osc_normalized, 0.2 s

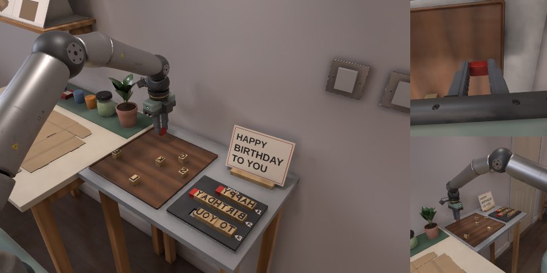R 689 174 55, 0 0 -100, 100 0 0, 25. Base. Camera 15 -483 645, 68 48 -56, 58 -81 2

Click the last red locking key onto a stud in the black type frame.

[-0.132, -0.185, 0.073, 0.001, -0.028, 0.001, 1.00, 0.000, 0.000, 0.000]
